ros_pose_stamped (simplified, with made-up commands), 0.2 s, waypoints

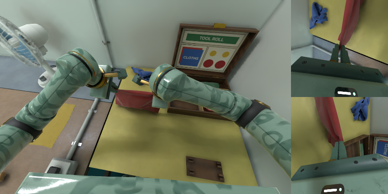R 442 -32 935, 46 5 -89, 89 -9 45, 2. L 456 151 953, 42 -14 -90, -90 9 -44, 8. Base. Head 3 54. Camera 153 4 1328, 58 3 -81, 5 -100 0
right_pose: {position: {x: 0.4421, y: -0.0317, z: 0.9348}, orientation: {x: 0.715, y: 0.658, z: 0.190, w: 0.143}}
right_gripper: {position: 0.0017}
left_pose: {position: {x: 0.4557, y: 0.1509, z: 0.9529}, orientation: {x: -0.646, y: 0.729, z: -0.196, w: 0.117}}
left_gripper: {position: 0.0078}
base: {forward: 0.0000, left: 0.0000, turn_left: 0.000}
head: {pan: 0.051, tilt: 0.949}

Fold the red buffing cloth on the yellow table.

right_pose: {position: {x: 0.4268, y: -0.0304, z: 0.9216}, orientation: {x: 0.718, y: 0.660, z: 0.177, w: 0.132}}
right_gripper: {position: 0.0004}
left_pose: {position: {x: 0.4395, y: 0.1520, z: 0.9396}, orientation: {x: -0.649, y: 0.731, z: -0.182, w: 0.106}}
left_gripper: {position: 0.0063}
base: {forward: 0.0001, left: 0.0000, turn_left: 0.000}
head: {pan: 0.053, tilt: 0.949}
